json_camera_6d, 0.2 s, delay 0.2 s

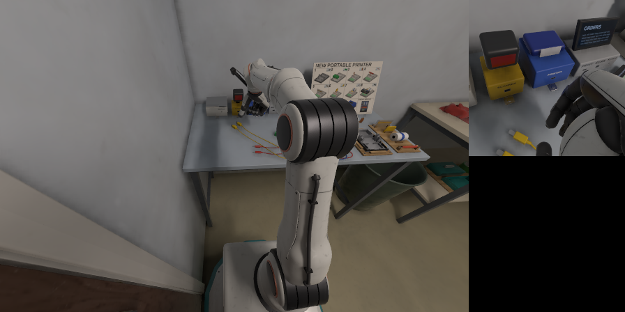R 58 -220 856, -37 59 72, 64 -40 65, 12, tips 24 43 154, 25 91 156, 9 62 105, -14 57 94, -31 55 85. Base. Camera 562, 0 -68 -73
{"arm": {"position": [0.058, -0.220, 0.856], "rotation": [-0.673, -0.704, 0.228, 0.641, -0.402, 0.654], "gripper": 0.012, "thumb": [0.024, 0.043, 0.154], "index": [0.025, 0.091, 0.156], "middle": [0.009, 0.062, 0.105], "ring": [-0.014, 0.057, 0.094], "little": [-0.031, 0.055, 0.085]}, "base": [0.000, 0.000, 0.000]}

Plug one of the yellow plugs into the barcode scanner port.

{"arm": {"position": [0.046, -0.218, 0.867], "rotation": [-0.638, -0.736, 0.227, 0.670, -0.384, 0.636], "gripper": 0.012, "thumb": [0.024, 0.043, 0.154], "index": [0.025, 0.091, 0.156], "middle": [0.009, 0.062, 0.105], "ring": [-0.014, 0.057, 0.093], "little": [-0.030, 0.055, 0.085]}, "base": [0.000, 0.000, 0.000]}
